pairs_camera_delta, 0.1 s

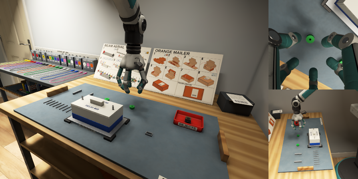R -12 -9 579, -6 93 37, -76 -28 59, 62, tips 0 -46 146, 35 -11 147, 20 28 146, -22 30 147, -35 -11 147. Base. Camera 338, 5 -92 -38

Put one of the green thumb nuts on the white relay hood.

position x=+8 y=+16 z=+14 rotation rx=+0.7 ry=-4.5 rz=-2.1 grip=-16 thumb thumb_x=+0 thumb_y=+11 thumb_z=+0 index index_x=-5 index_y=+1 index_z=+0 middle middle_x=-2 middle_y=-4 middle_z=+0 ring ring_x=+6 ring_y=-8 ring_z=+0 little little_x=+8 little_y=+3 little_z=+0 | base forward=+0 left=+0 turn_left=+0.0
